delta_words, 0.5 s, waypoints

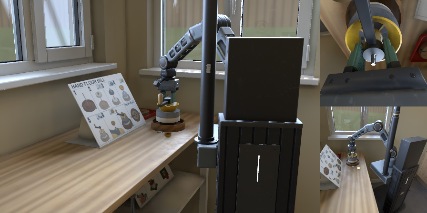R 40 350 1676, 0 100 0, -92 0 40, 38. Base. Camera 1274, 0 22 97, 100 0 0

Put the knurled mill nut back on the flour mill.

R up 4 tipaway 0 open 12 B500500500
